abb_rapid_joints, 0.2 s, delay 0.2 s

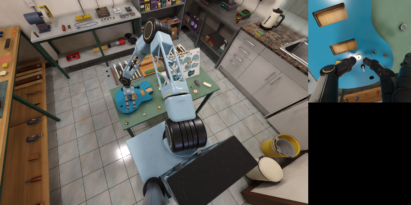R joints 18 71 30 100 -63 31 -106, 669 70 86, -6 3 -100, -93 35 7, 18, tips 0 -22 176, 30 124 157, 0 20 178, -30 124 157. Torso joints 824. Camera -1 171 1118, 43 -23 -87, -48 -88 0
MoveAbsJ [18.3,71.0,30.5,100.3,-62.6,31.4,-106.2], vmax, fine, tool0;
g_MoveTo 18.4;
Set_thumb [0.0,-21.9,175.8];
Set_index [30.3,124.5,157.3];
Set_middle [0.0,19.8,178.1];
Set_ring [-30.3,124.1,157.2];
Set_torso [824.2];

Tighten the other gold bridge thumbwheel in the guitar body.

MoveAbsJ [18.2,71.4,30.5,100.1,-62.8,31.5,-107.2], vmax, fine, tool0;
Set_thumb [0.0,-21.8,175.8];
Set_index [30.3,124.7,157.2];
Set_middle [0.0,19.4,178.2];
Set_ring [-30.3,123.4,157.9];
